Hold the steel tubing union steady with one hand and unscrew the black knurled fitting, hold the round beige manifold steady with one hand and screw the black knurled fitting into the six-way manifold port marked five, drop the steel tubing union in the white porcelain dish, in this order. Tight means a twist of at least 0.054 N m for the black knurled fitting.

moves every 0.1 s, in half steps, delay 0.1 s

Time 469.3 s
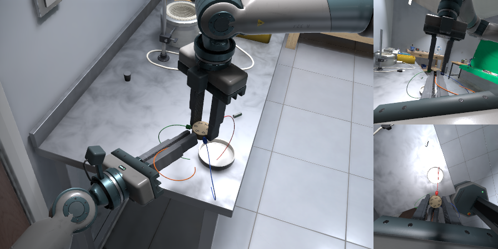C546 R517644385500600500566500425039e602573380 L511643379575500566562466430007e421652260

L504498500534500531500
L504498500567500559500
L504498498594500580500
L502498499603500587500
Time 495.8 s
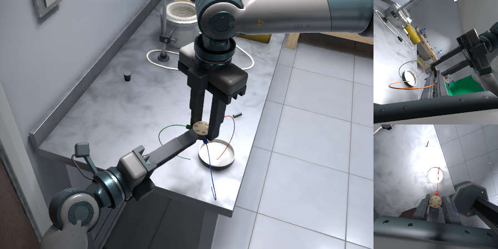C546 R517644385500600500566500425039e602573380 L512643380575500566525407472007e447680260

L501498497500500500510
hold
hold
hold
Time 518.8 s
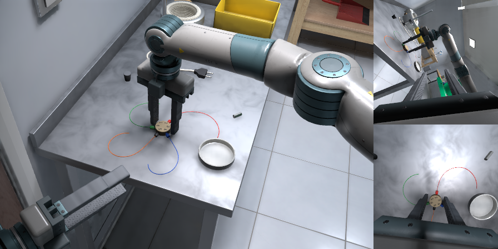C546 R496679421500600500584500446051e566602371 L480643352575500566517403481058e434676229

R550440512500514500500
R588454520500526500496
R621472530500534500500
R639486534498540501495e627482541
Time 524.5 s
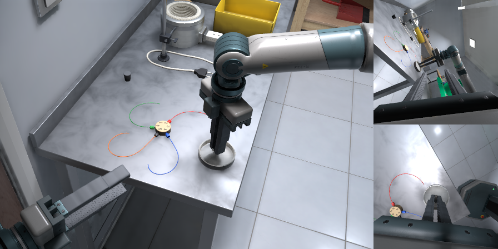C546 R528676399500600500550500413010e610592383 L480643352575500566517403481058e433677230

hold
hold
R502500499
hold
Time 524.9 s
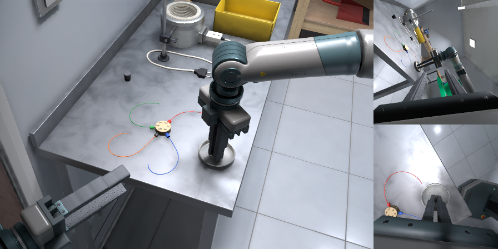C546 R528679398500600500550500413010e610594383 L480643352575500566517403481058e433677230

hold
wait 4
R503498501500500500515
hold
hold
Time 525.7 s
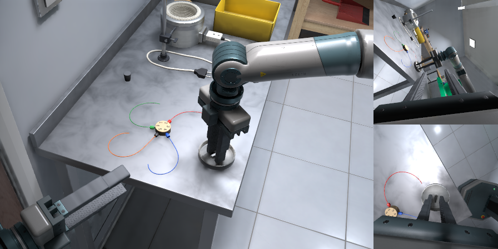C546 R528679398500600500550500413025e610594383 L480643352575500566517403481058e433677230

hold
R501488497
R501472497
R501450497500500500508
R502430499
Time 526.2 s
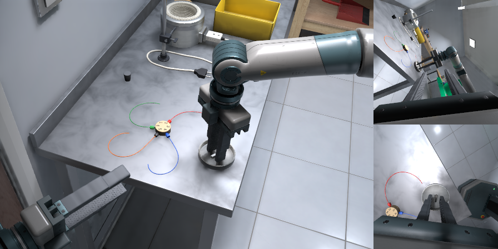C546 R528678398500600500550499413025e610593383 L480643352575500566517403481058e433677230

R504412498500500500517
R504402498
R504398498500500500513
R501404497e497448493
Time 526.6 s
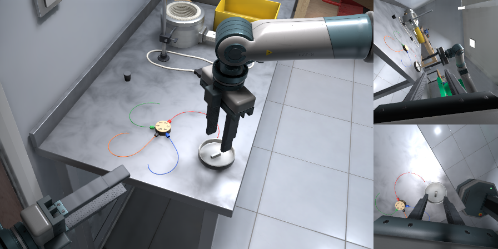C546 R528664398500600500550500413050e611586383 L480643352575500566517403481058e433677230

R501420497500500500507
R501436497
R502456499
R502476499
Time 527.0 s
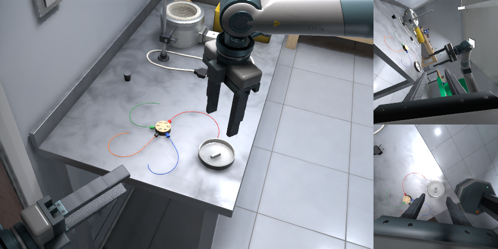C546 R528649398500600500550500413070e612578381 L480643352575500566517403481058e434676230

hold
hold
hold
hold
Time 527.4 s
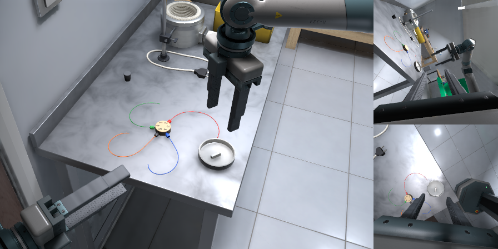C546 R528647398500600500550500413070e612576381 L480643352575500566517403481058e434677230

hold
hold
hold
hold
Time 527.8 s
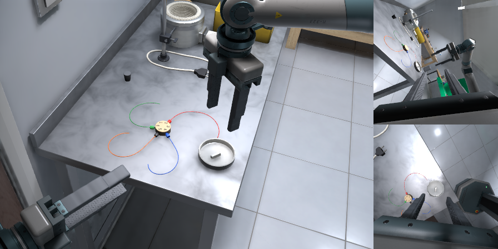C546 R528647398500600500550500413070e612576381 L480643352575500566517403481058e434676230

hold
hold
hold
hold
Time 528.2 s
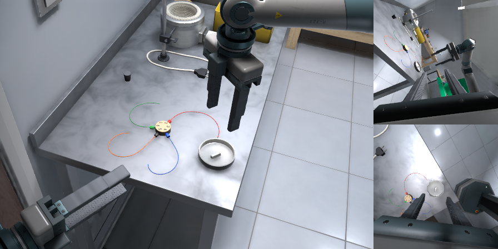C546 R528647398500600500550500413070e612576381 L480643352575500566517403481058e434676230

done
